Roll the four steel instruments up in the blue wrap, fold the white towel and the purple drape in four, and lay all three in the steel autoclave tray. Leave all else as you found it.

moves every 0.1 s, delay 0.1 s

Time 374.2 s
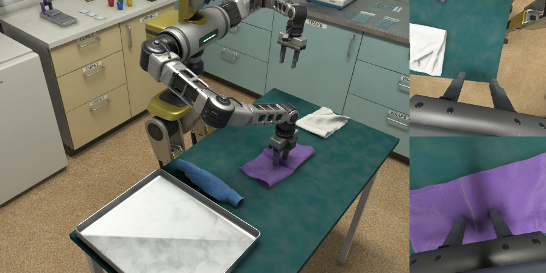C539 R573752529500600500572500570044e512674498 L589705629493599492431501573051e567658701

R499503500500500500495
R499504500
R499504500500501500495
hold
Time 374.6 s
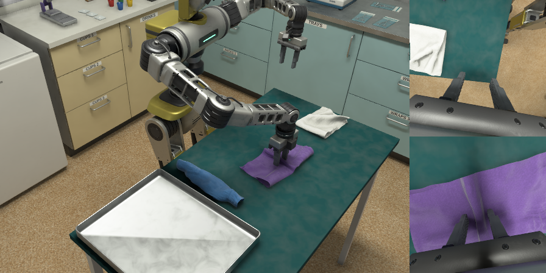C539 R573752529500600500572500569034e512674498 L589705629493599492431501573051e567658701

R499504500500500500494
hold
R499504500500500501495
hold
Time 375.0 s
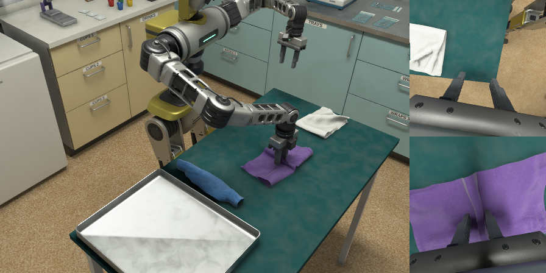C539 R573752529500600500572500569025e512674498 L589705629493599492431501573051e567658701

R499504500501500500494
hold
R499504500500500500495
R499504500
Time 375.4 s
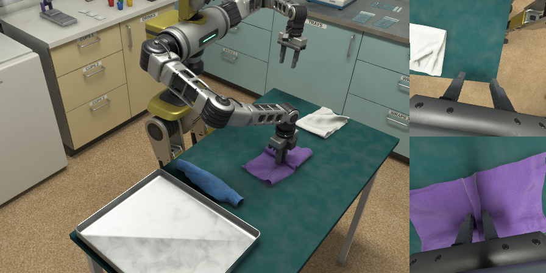C539 R573752529501600500572499569015e512674498 L589705629493599492431501573051e567658701

R499504500500500501494
hold
R498504499500500500496
hold
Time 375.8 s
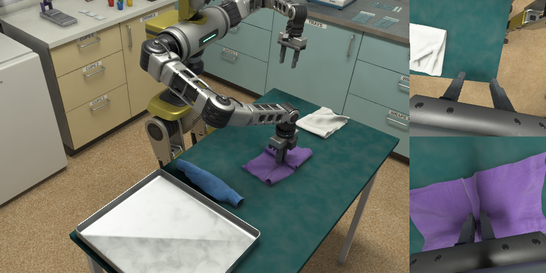C539 R573752530501600500572499569012e512674498 L589705629493599492431501573051e567658701

R499504499500500501496
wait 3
R498505499
hold
hold
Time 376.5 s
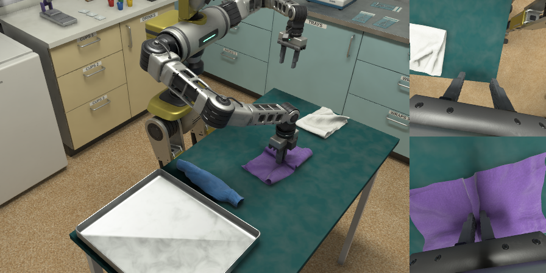C539 R573752530500600500572499569012e512674498 L589705629493599492431501573051e567658701

hold
R499495499
R499489499
R499485500
R499483500
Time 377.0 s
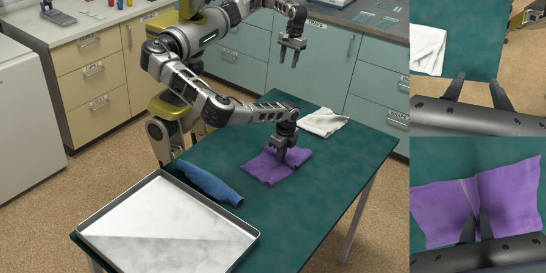C539 R572748529500600500572500569010e511672497 L589705629493599492431501573051e567658701

R500482499500500500497
R500482500
R500482500
R500484500
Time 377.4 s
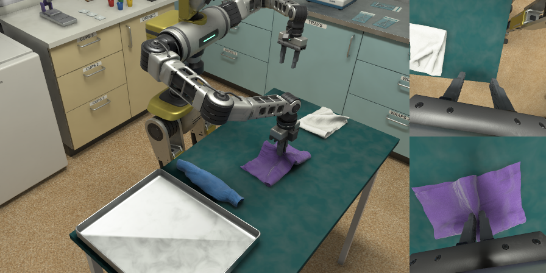C539 R572740529500600500572500569009e511668495 L589705629493599492431501573051e567658701

R500490500
R500497500499501501497
R500500500
R500500500500500500497
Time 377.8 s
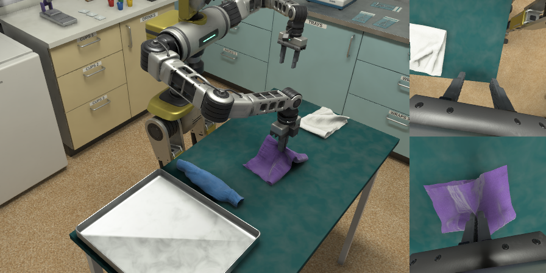C539 R572738529499600500573501569004e511667495 L589705629493599492431501573051e567658701

hold
hold
R500501500500500500504
hold
R500497500
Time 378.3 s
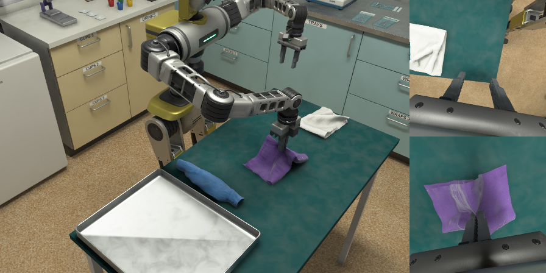C539 R572738529500600500573500569003e511667495 L589705629493599492431501573051e567658701

R499490500
R498485500
R498483500
R499483500
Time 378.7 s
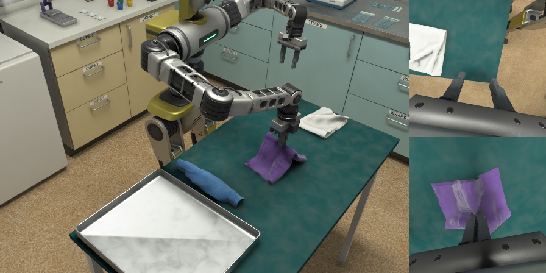C539 R572732529500600500573500569003e510664494 L589705629493599492431501573051e567658701

R498484500
R498483500
R498483500501499499500
R496483500
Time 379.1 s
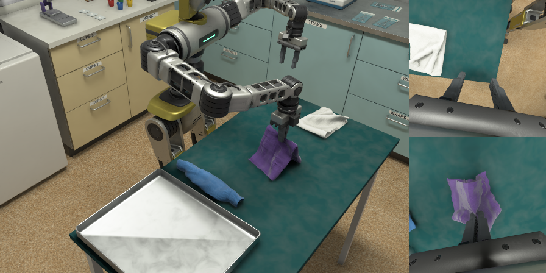C539 R571724529500600500572499569003e509660492 L589705629493599492431501573051e567658701

R494483500500500500500
R494483501
R493482500
R492482500
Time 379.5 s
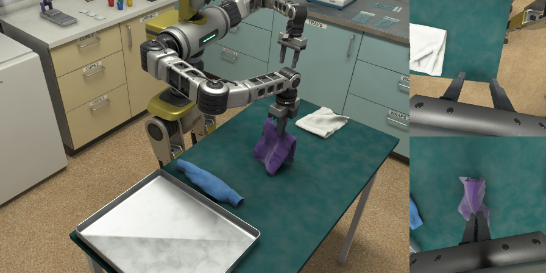C539 R568717529501600500572499569003e507656490 L589705629493599492431501573051e567658701

R491482500
R492482500
R492482500
R493486500
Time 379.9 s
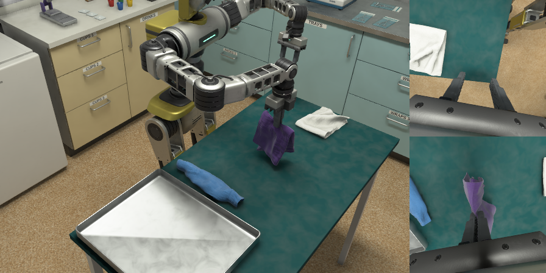C539 R564708529501600500572499569003e505653489 L589705629493599492431501573051e567658701

R497493500
hold
hold
hold
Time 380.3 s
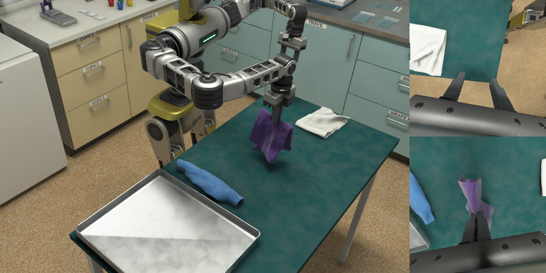C539 R564707529500600500572499569003e504652488 L589705629493599492431501573051e567658701

hold
hold
hold
hold
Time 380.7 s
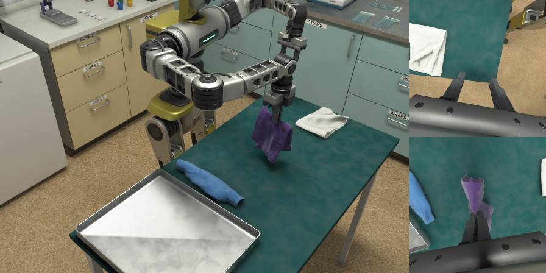C539 R564707529500600500572499569003e504652488 L589705629493599492431501573051e567658701

hold
hold
hold
hold
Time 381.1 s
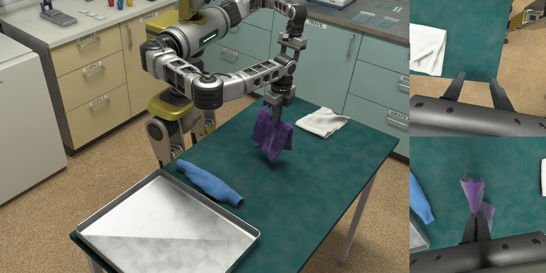C539 R564707529500600500572499569003e504652488 L589705629493599492431501573051e567658701

hold
hold
hold
hold
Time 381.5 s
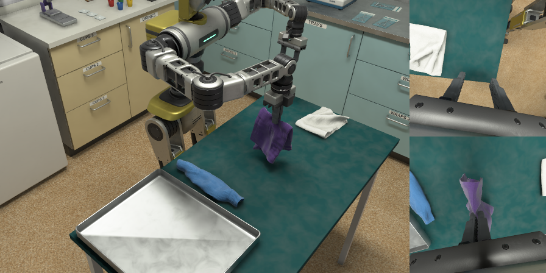C539 R564707529500600500572499569003e504652488 L589705629493599492431501573051e567658701

hold
hold
hold
hold
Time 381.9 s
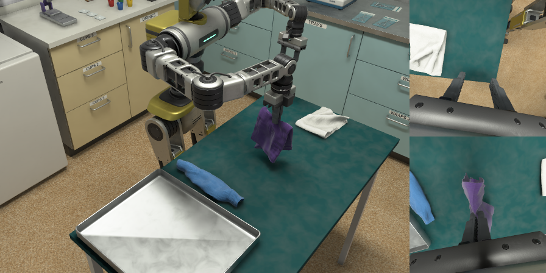C539 R564707529500600500572499569003e504652488 L589705629493599492431501573051e567658701

hold
hold
hold
R489495494501499499500
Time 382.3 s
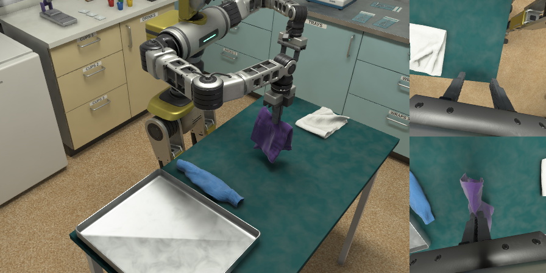C539 R564707529500600500572499569003e504652488 L589705629493599492431501573051e567658701

R479489488503499498500
R475487485504499497500
R476488485503498497500
R477488486503498497500
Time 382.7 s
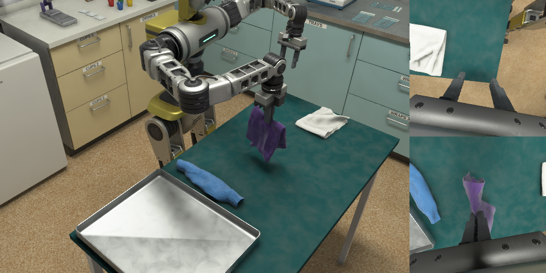C539 R554702524505600505570493571003e491651481 L589705629493599492431501573051e567658701

R476488486504498498500
R476487485504498498500
R476488485503498498500
R476489486503499497500e465497493
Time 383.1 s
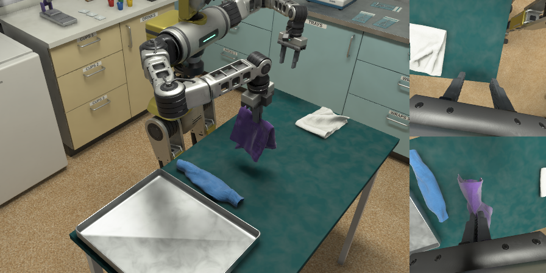C539 R543696517509599510568487572003e476650476 L589705629493599492431501573051e567658701

R476491486503499497500e462497494
R475493485504498497500
R475496484505498496500
R475499484505498495500
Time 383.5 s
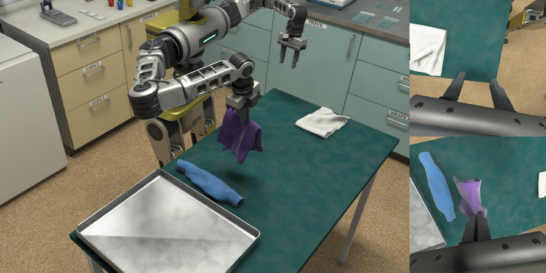C539 R533693512514598515566480573003e463650474 L589705629493599492431501573051e567658701

R474500484505498495500
R474500484505499495500
R475500484506499496500
R475500484505498496500
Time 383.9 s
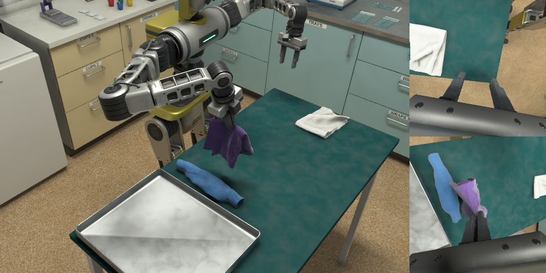C539 R520693504521595525561467572003e438653478 L589705629493599492431501573051e567658701

R475500484505498495500
R474500484505499495500
R474500484505499496500
R474500484505498496500
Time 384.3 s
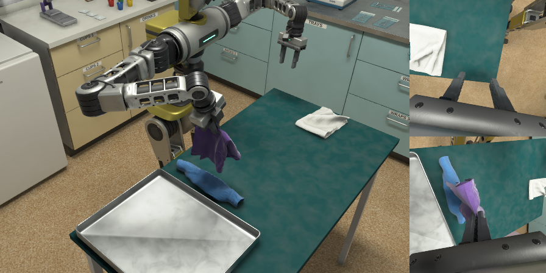C539 R508693497528591532557458570003e422654485 L589705629493599492431501573051e567658701

R475500484505498495500
R475501484505498495500
R475502484505499495500
R476504484506499495500
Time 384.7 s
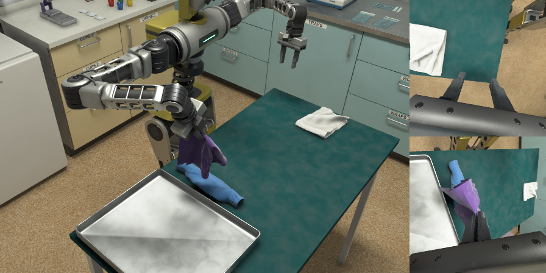C539 R497693490534585540551448568003e411654493 L589705629493599492431501573051e567658701

R477506484506499495500
R478507484506499494500
R479508484506499494500e490503509
R479509484506499494500e493504506
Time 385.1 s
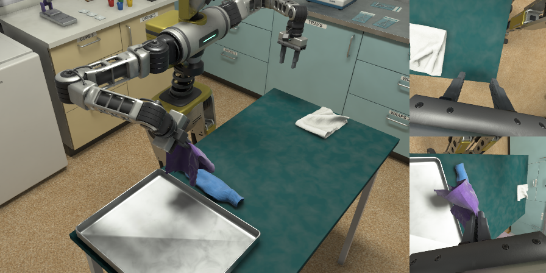C539 R487696483541578548545437563003e406654498 L589705629493599492431501573051e567658701

R479508484506499494500
R479508484506499494500
R478509485506499494500
R478509485506499494500
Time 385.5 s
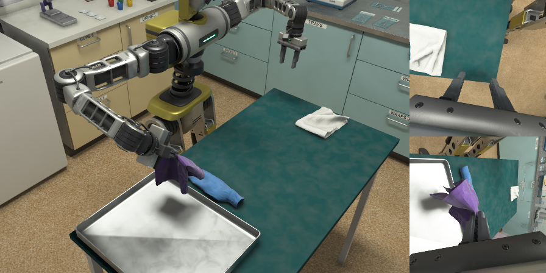C539 R477700476548568555538427558003e405654500 L589705629493599492431501573051e567658701

R478508484506499494500
R479508484506499494500
R481508485505499495500
R488505491503500497500
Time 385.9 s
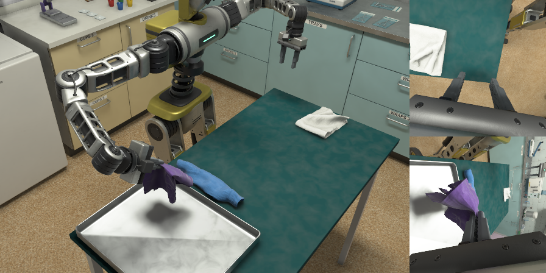C539 R468704469553559562530419551003e407655497 L589705629493599492431501573051e567658701

hold
hold
hold
hold
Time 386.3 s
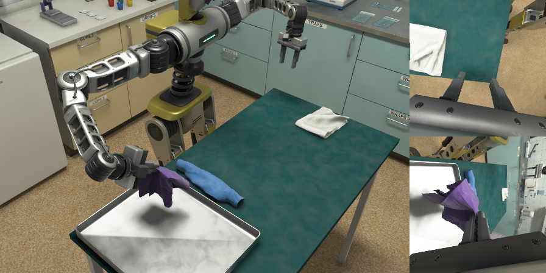C539 R467704468553558562529419551003e407655497 L589705629493599492431501573051e567658701

hold
hold
hold
hold
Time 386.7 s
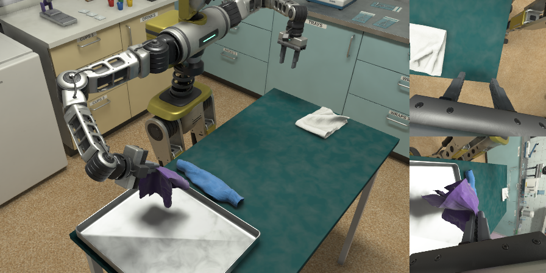C539 R467704468553558562529419551003e407655497 L589705629493599492431501573051e567658701

hold
hold
hold
hold
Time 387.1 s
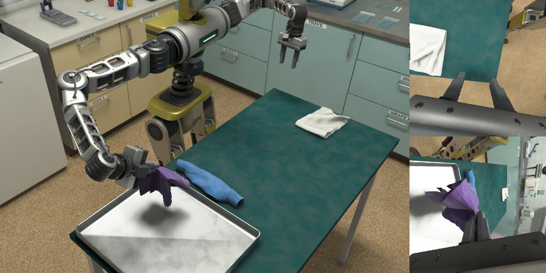C539 R467704468553558562529419551003e407655497 L589705629493599492431501573051e567658701

hold
hold
hold
hold
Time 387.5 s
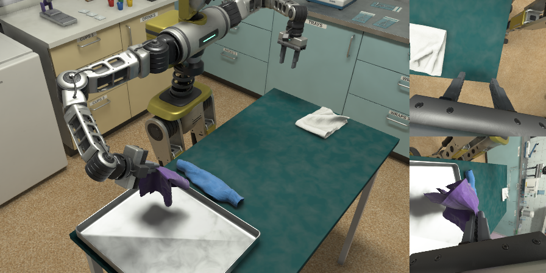C539 R467704468553558562529419551003e407655497 L589705629493599492431501573051e567658701

hold
hold
hold
hold
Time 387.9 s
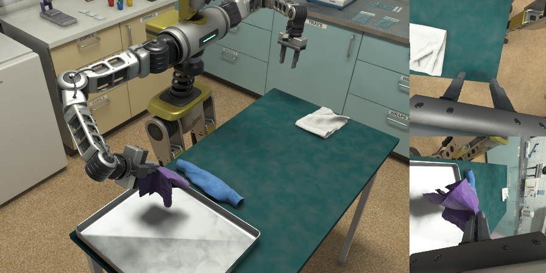C539 R467704468553558562529419551003e407655497 L589705629493599492431501573051e567658701

hold
hold
hold
hold
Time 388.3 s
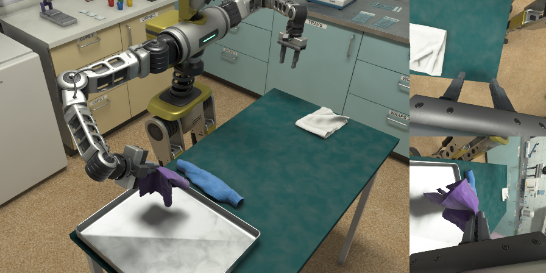C539 R467704468553558562529419551003e407655497 L589705629493599492431501573051e567658701

hold
R499507499501500500500
R498514498502500501500
R498516498503501501500
